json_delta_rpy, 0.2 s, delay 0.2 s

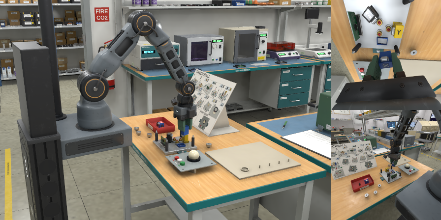R 458 -63 111, 1 0 -100, 99 16 1, 29. Base. Camera -352 -1328 666, 47 83 -30, 87 -49 0

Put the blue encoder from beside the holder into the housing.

{"arm": {"position": {"x": -1.6, "y": 2.7, "z": -13.5}, "rotation": {"roll": 0.0, "pitch": -0.4, "yaw": -1.1}, "grip": 0.23}}
